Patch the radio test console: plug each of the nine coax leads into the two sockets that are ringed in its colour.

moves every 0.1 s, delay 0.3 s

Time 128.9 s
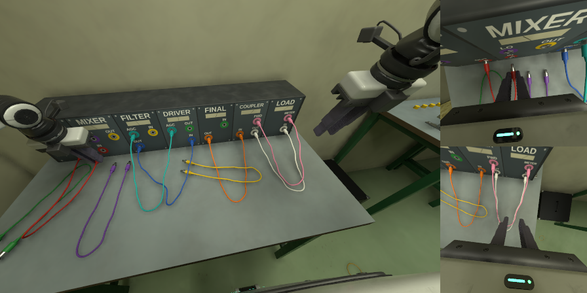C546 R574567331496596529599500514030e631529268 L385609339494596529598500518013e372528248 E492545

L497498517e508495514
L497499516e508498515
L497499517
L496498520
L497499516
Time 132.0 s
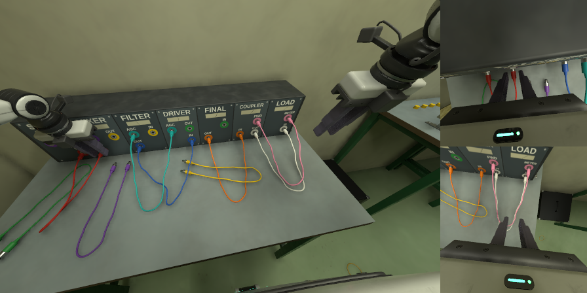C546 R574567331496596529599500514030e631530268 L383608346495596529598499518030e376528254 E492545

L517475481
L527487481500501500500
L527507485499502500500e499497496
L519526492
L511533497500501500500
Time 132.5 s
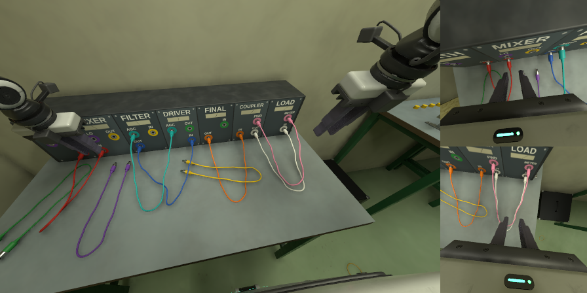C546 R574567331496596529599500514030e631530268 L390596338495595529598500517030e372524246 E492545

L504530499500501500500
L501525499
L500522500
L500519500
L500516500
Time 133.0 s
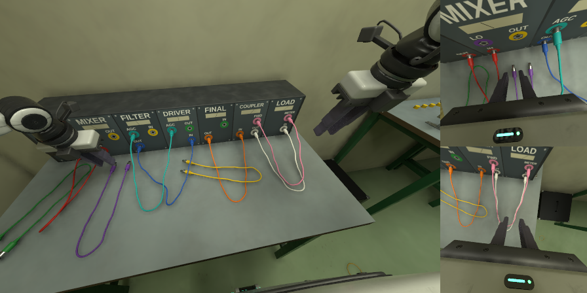C546 R574567331496596529599500514030e631529268 L397609334495596529599500515030e372526247 E492545

L500510500
L500504500
hold
hold
L500500500500500500470
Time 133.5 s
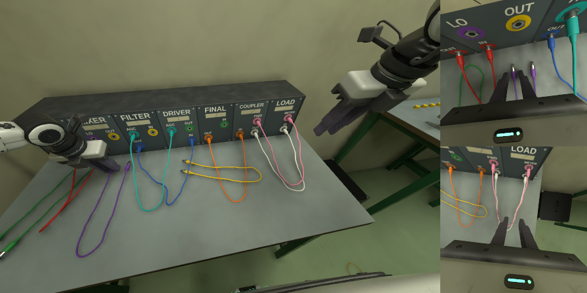C546 R574567331496596529599500514030e631529268 L397617334496596529599500515030e372530249 E492545

hold
hold
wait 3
L500497500
L499485500e499492496
L497472499e498490493
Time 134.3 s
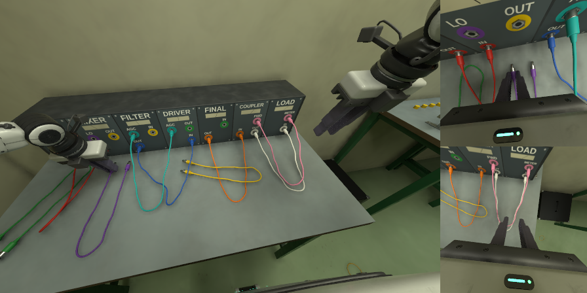C546 R574567331496596529599500514030e631529268 L397617334496596529599500515013e372530249 E492545

L493461496e497488489
L488456494
L479457490500499500500
L469465486
L460476482500499500500
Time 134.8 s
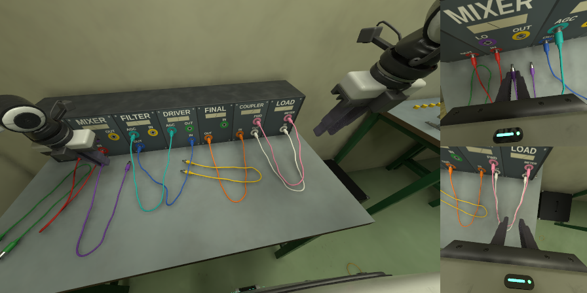C546 R574567331496596529599500514030e631530268 L395603333496596529599500515013e371526245 E492545

L455487480
L453496481499499500500
L451502485
L451506496500499501500e499501494
L454507507500499501500
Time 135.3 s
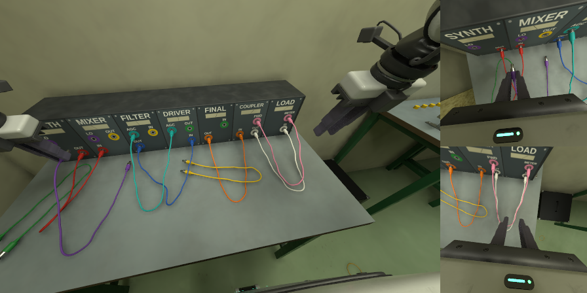C546 R574567331496596529599500515030e631530268 L375589324496595529599499516013e367527231 E492545

L466505518500499501500
L479506524
L489505523
L494503517
L498501508
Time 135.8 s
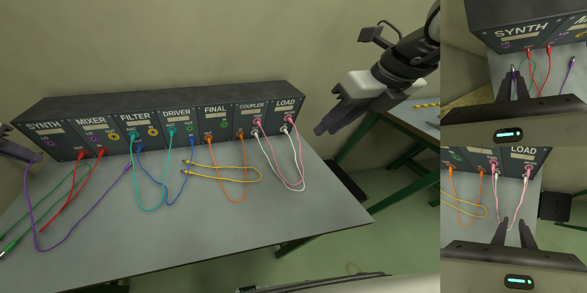C546 R574567331496596529599500514030e631529268 L352592326496596528598499518013e367527231 E492545

L500500502
hold
hold
L498500508500499500500
L497500516
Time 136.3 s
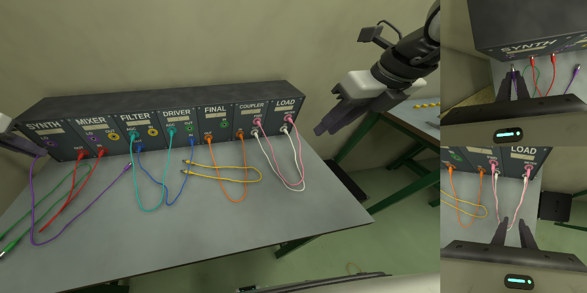C546 R574567331496596529599500514030e631529268 L350593332495596529598500518013e369526239 E492545

L497500518
L497500517
L497500517
L496499519
L496500518
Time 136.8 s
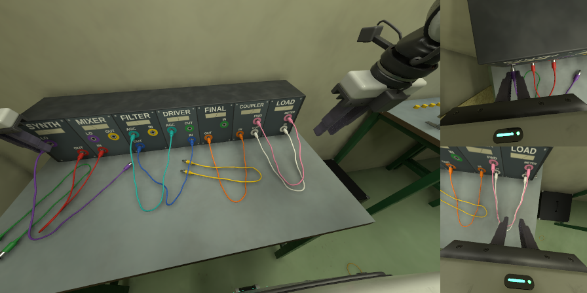C546 R574567331496596529599500514030e631529268 L348593338495596528598500519013e372526246 E492545

L497499513
L498499505
L500499499
L500499497
hold
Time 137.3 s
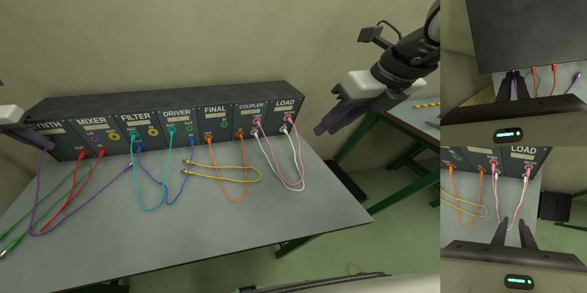C545 R574567332496596529599500514030e631530268 L348594341496597525598500518013e375527254 E492545

hold
L501498499501500500517
hold
hold
L500498498
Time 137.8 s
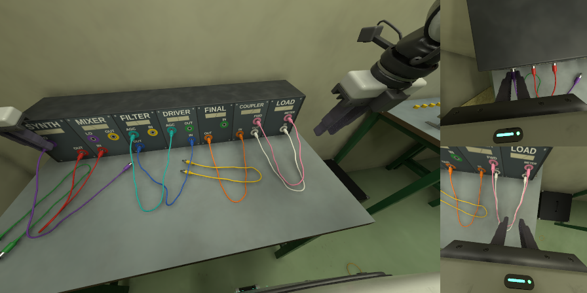C546 R574567331496596529599500514030e631529268 L348594340494596529598500519013e373527248 E492545

L500498498500500500500
hold
L500500498e500495498
L503495488
L507488476500502500500
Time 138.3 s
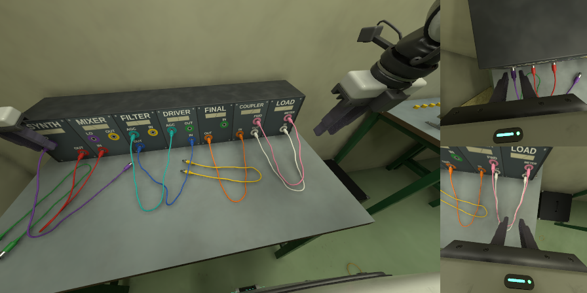C546 R574567331496596529599500514030e631529268 L348593340494596529598500519030e372527248 E492545

L513483466500505500500
L520480461500508499500
L530481463499510499500
L540484470499511500500
L548489483499511500500
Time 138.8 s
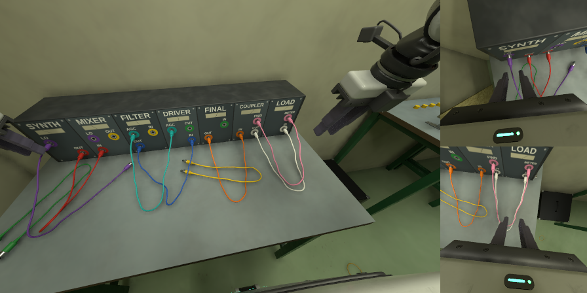C546 R574567331496596529599500514030e631529268 L353587328496595530599500514030e369525236 E492545

L552494494499511499500
L553500504499511499500e502491509
L553504511499510499500
L552509516500510499500
L549516518500511500500
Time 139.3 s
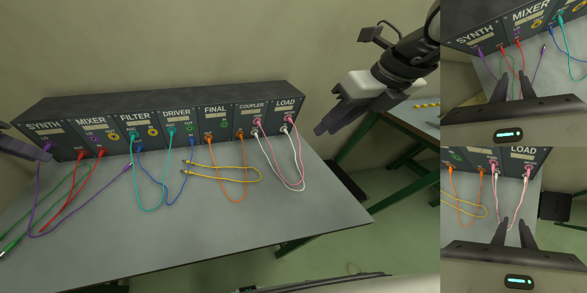C546 R574567331496596529599500514030e631529268 L377581318501595530600500494030e366528223 E492545

L543523520500511500500
L537530521500510499500
L527538521500510499500e510501529
L517542520501510499500e509505525
L508538516501508500500
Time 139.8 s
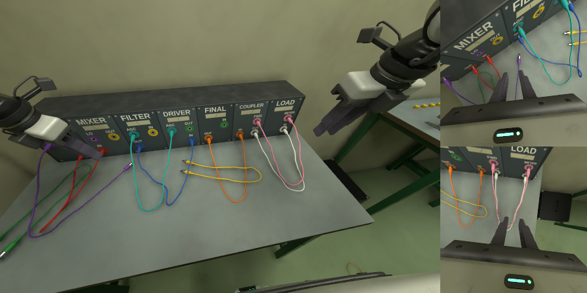C546 R574568331496596529599500514030e631530268 L405592329508596528596500472030e370524241 E492545

L502532511501506500500
L500526506
L499522502
L499518500500500500500
L499514500
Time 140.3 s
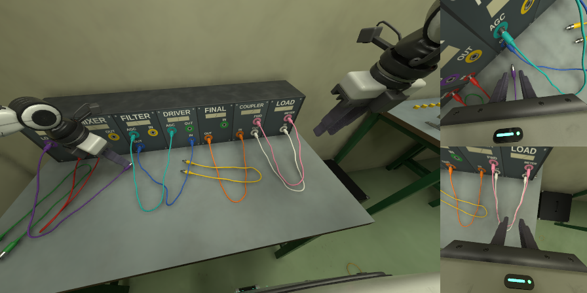C546 R574567331496596529599500514030e631530268 L410610336512596527592500460030e374527250 E492545

hold
L500502500
L500500500
hold
L500500500500500500470
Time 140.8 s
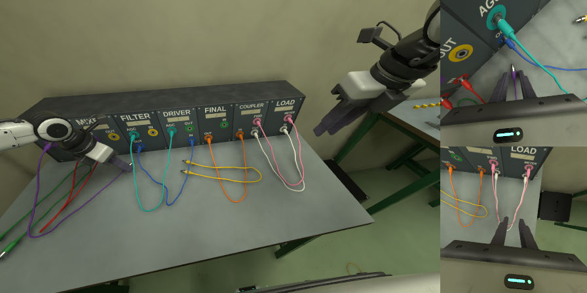C546 R574567331496596529599500514030e631530268 L410617336512596527592500460030e374530252 E492545

hold
hold
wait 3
L500498500
L499488500
L498475500500498500500e499488495
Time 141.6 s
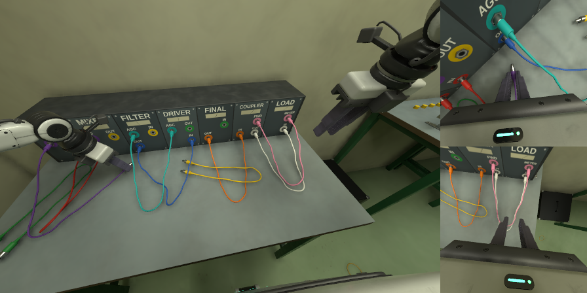C546 R574567331496596529599500514030e631530268 L410617336512596527592500460013e374530252 E492545

L496463498500490500500
L491457496500483500500
L482458492500480500500
L472465488499479500500
L462481488499479500500
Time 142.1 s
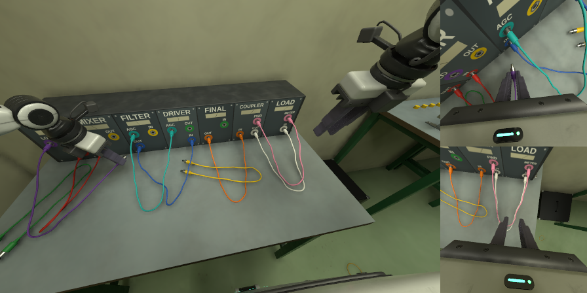C546 R574567331496596529599500514030e631530268 L409605335509595528595500469013e373526249 E492545

L457495492499479500500e494500483
L464501505500482500500
L475502518500486501500
L487502521500492501500
L494501517
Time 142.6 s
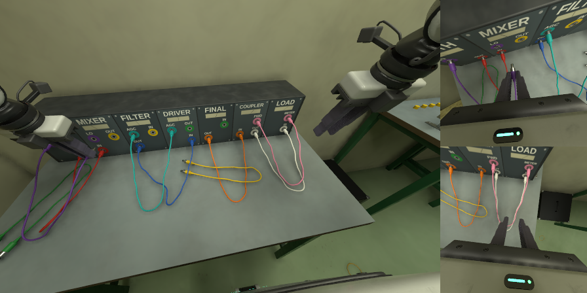C546 R574567331496596529599500514030e631530268 L390593331498596529600499509013e370523240 E492545

L497500509
hold
hold
hold
L499500507
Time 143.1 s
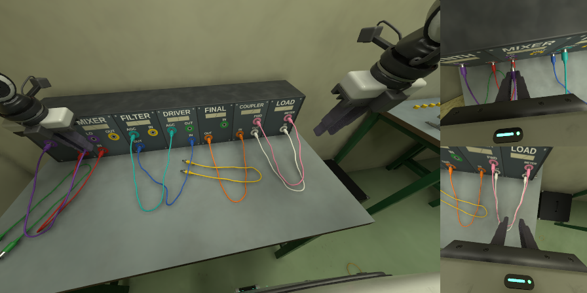C546 R574567331496596529599500514030e631530268 L385593339495596529598500519013e373522246 E492545

L498500515
L498501517
L497500517
L497499517
L497499519e509498515
L497499518e507496510
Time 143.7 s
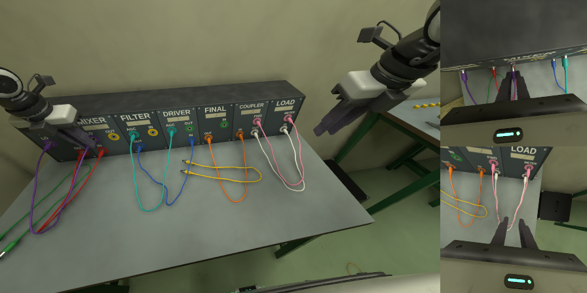C546 R574567331496596529599500514030e631529268 L384593344495596529598500519013e375522250 E492545

L497499513e502499504
L498499506e496500494
L500499499
L500499497
R500500500
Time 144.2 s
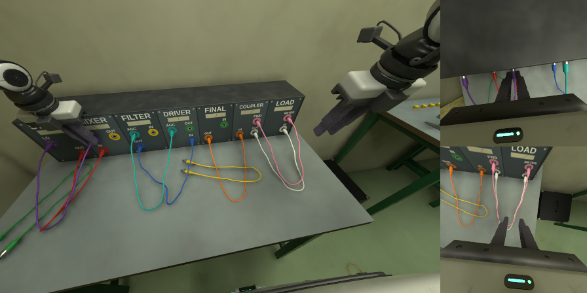C545 R574567332496596529599500514030e631530269 L383594348495597525598500518013e377522257 E492545

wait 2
L500499499
hold
L500499499
hold
L500500500
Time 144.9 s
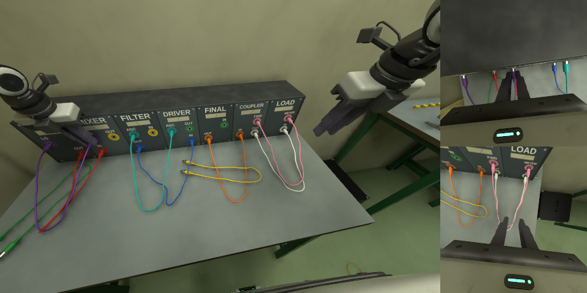C546 R574568331496596529599500514030e631530268 L383594346495596529598500518013e376522253 E492545

hold
hold
hold
L500500499500500500517
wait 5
L501498498
L503492486500499500500
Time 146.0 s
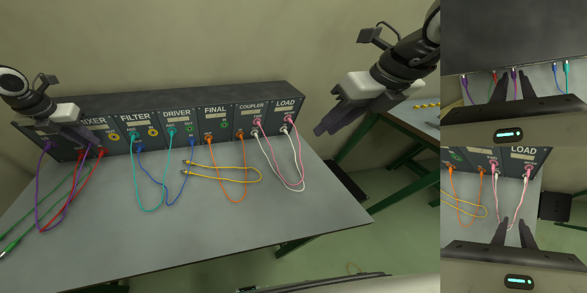C546 R574568332496596529599500514030e631530268 L383594346495596529598500519030e376522253 E492545

L506486473500497500500
L512481463500492500500
L519479458500488500500
L527480460499486499500e494494479
L534482466499485499500e500489491
L543486476499484500500
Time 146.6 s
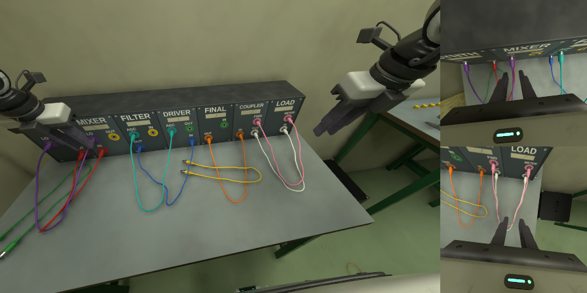C546 R574568332496596529599500514030e631530268 L386588336493595529597500525030e372521244 E492545

L549491487499485500500
L553495498499485499500
L554499504499485499500e528477541
L553501506499485500500e534476542
L553502506500485499500
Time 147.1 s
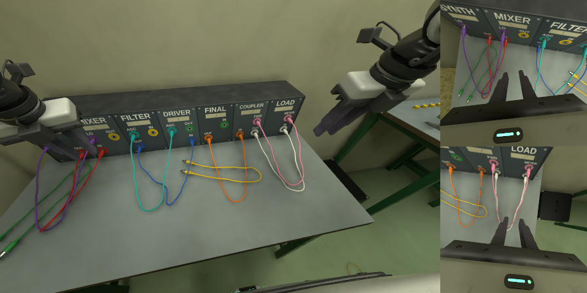C546 R574567332496596529599500514030e631530268 L407579320485595526586500551030e373515242 E492545

L554503504500485499500
L553504502500485499500
L553505501500485499500e545491532
L552507500501485499500e547493529
L550515501501486500500e547500527
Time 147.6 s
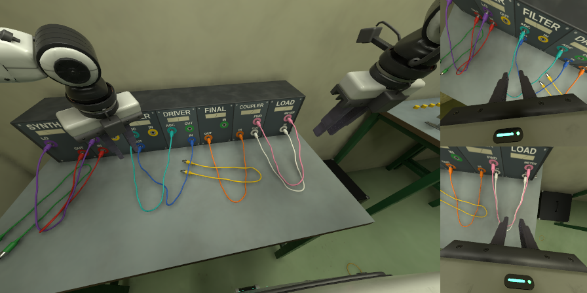C546 R574568332496596529599500514030e631530268 L440580323477596519566501575030e397504269 E492545

L545524504500486499500e545509526
L534535509500485499500
L522542513500486499500
L512541513501488499500
L504534511501490500500
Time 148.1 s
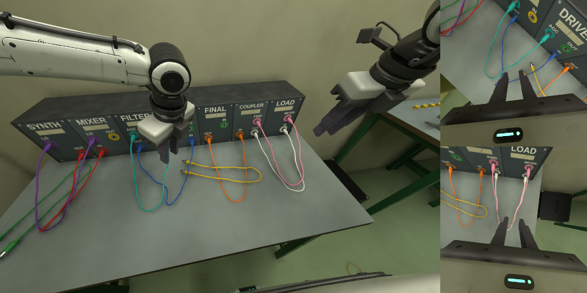C546 R574568332496596529599500514030e631530268 L464587324473595513544500590030e418504282 E492545

L500525509501493500500
L499517507501496499500
L500508503
hold
L500500500
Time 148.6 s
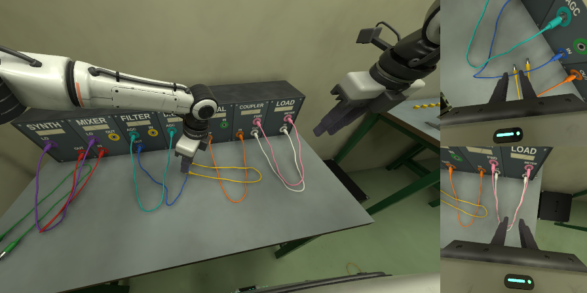C546 R574568332496596529599500514030e631530268 L471607330471595507523500597030e429517290 E492545

hold
L502501500
L513503497e513499502
L522507495500501500500
L516513496
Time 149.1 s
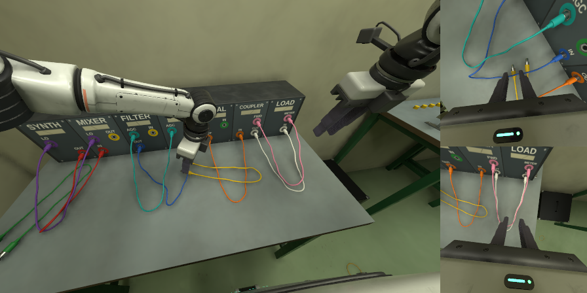C546 R574568332496596529599500514030e631530268 L471609331472596507522500597030e429518290 E492545

L504517499
L499515500
L498511500
L493506502
L488502503
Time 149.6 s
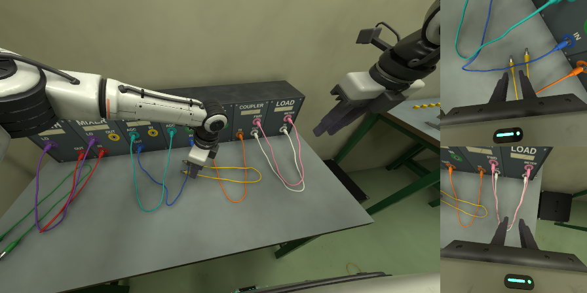C546 R574568332496596529599500514030e631530268 L477615329472596507523500597030e435521292 E492545

L486501503
L487500503
L492500502
hold
hold
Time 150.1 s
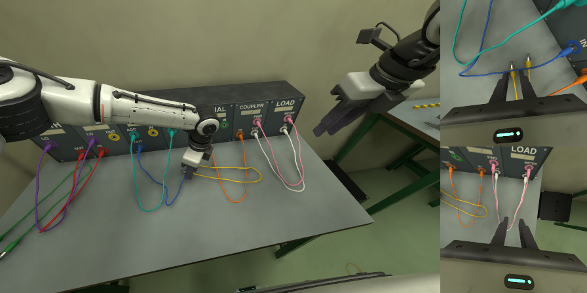C546 R574568332496596529599500514030e631530268 L472618330472596507523500597030e432522292 E492545

L500500500500500500470
hold
hold
hold
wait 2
L502500499
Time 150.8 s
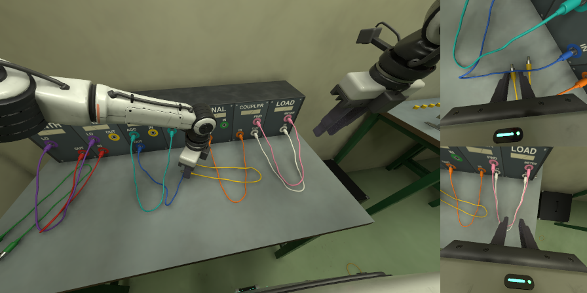C546 R574568332496596529599500514030e631530268 L471618331472596507523500597016e430522291 E492545

L509499498
L517499496
L522498495e519499502
L522498495e518498501
L513499497500500500500
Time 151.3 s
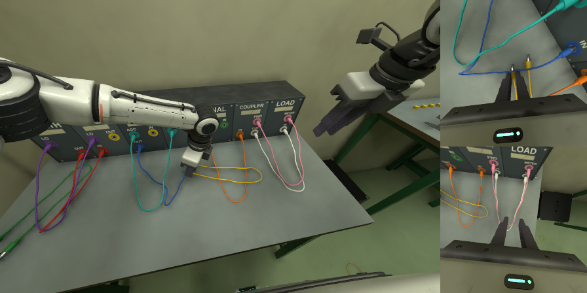C546 R574568332496596529599500514030e631530268 L473617330472596507523500597013e432523292 E492545

L504500498
hold
hold
L500487501
L498474501500502500500
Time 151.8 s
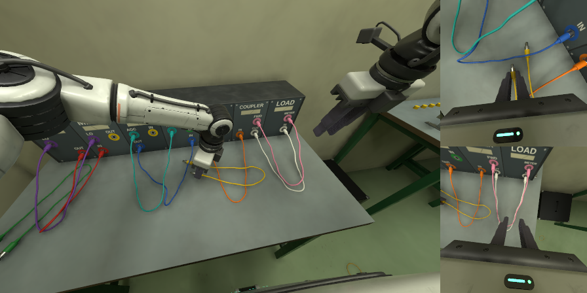C546 R574568332496596529599500514030e631530268 L481617328472596507523500597013e438522292 E492545

L492463500499508500500
L486457499499514500500
L477457499500517500500e471471486
L469463499500517501500
L462471498500517501500
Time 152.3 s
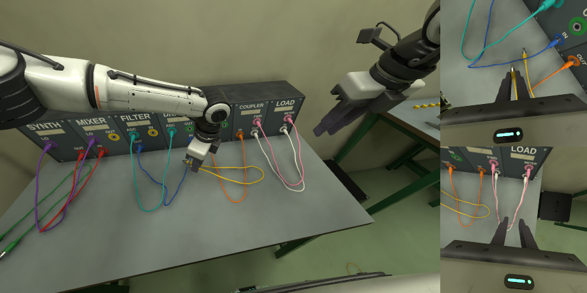C546 R574568332496596529599500514030e631530268 L478604329473596509532500595013e435517291 E492545

L456479498499517500500
L453486497499516500500
L451492497500516501500e455498473
L451498497500517501500e456502470
L451501497500517501500e456509468
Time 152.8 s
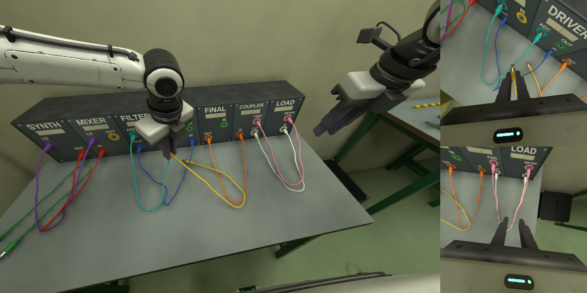C546 R574568332496596529599500515030e631530268 L456587327478596519564499577013e407506277 E492545

L450503499499517501500e459513467
L451504501499517500500e464515467
L452505504500517500500e469516468
L452506509500517501500e475516471
L455507515500517501500e483516480
